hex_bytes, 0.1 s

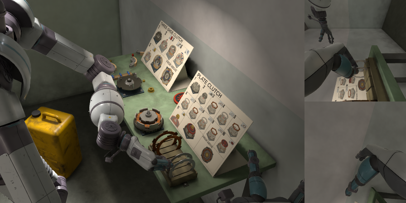R 314 595 505, 44 -11 89, 88 24 -40, 119, tips 21 -14 152, 30 130 154, 6 130 155. L 63 898 794, 83 50 27, -43 25 87, 0, tips 21 -49 152, 25 -65 154, 9 -53 89. Camera 1827, 0 61 80, 100 0 0

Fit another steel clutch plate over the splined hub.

80080080080080080000080080080080080080080080080079F7E47C7800800800FFF80080080080080C8008007FF7F3
